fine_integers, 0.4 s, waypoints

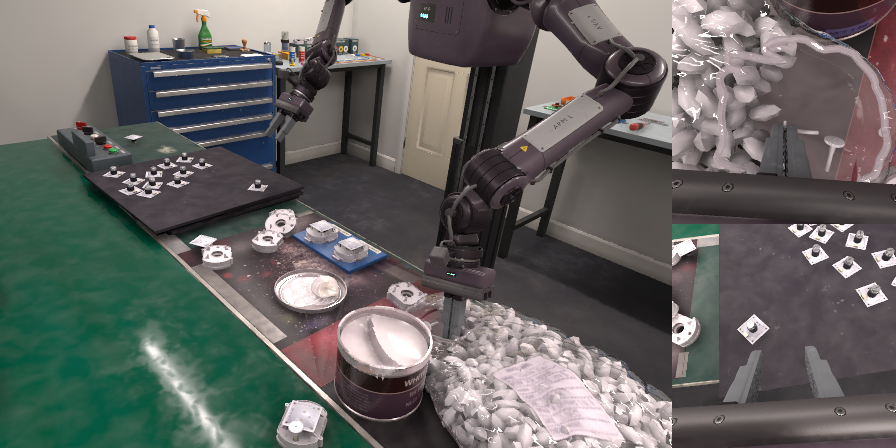R 426 -286 152, 66 12 -74, 18 -98 0, 42. L 427 497 24, 18 27 -95, 32 -93 -20, 2. Base. Camera 949 965 557, -46 -77 -45, -87 49 5
42576,-28571,15225,-28660,-2530,-10957,4185,42734,49703,2450,-28491,-4432,-3258,174,0,0,0

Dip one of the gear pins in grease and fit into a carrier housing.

42577,-28599,15215,-28648,-2521,-10954,4185,42732,49707,3261,-28530,-4473,-3332,0,50,-7,3
